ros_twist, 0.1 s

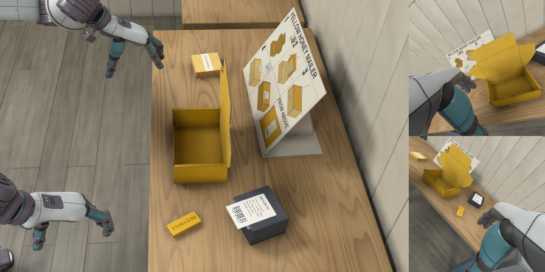R 424 -549 252, 0 0 -100, 100 0 0, 119, tips 21 -14 152, 30 130 154, 6 130 155. L 688 -93 285, 0 0 -100, -100 0 0, 119, tips 22 14 152, 30 -130 154, 6 -130 154. Base. Camera 476 -1179 1197, 25 63 -74, 94 -35 2

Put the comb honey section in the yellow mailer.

right_twist: {linear: {x: 0.096, y: -0.034, z: -0.049}, angular: {x: -0.45, y: -0.54, z: -0.43}}
right_gripper: {position: 0.114}
right_thumb: {thumb_x: 0.000, thumb_y: 0.040, thumb_z: 0.000}
right_index: {index_x: 0.000, index_y: -0.040, index_z: 0.000}
right_middle: {middle_x: 0.000, middle_y: -0.030, middle_z: 0.000}
left_twist: {linear: {x: 0.069, y: 0.050, z: -0.039}, angular: {x: 0.09, y: -0.01, z: -0.09}}
left_gripper: {position: 0.119}
left_thumb: {thumb_x: 0.000, thumb_y: -0.030, thumb_z: 0.010}
left_index: {index_x: 0.000, index_y: 0.010, index_z: 0.010}
left_middle: {middle_x: 0.000, middle_y: 0.000, middle_z: 0.000}
cmd_vel: {linear: {x: 0.000, y: 0.000}, angular: {z: 0.00}}
